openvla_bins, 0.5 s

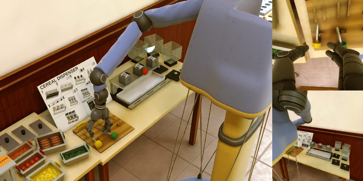R -213 240 2035, -11 84 53, 81 -24 54, 56, tips 0 -40 177, 15 39 179, -15 39 178. Base. Camera 1522, 1 -80 -60

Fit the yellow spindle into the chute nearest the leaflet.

123 144 126 128 128 128 95 128 128 128 128 128 128 128 128 128 128 128 128
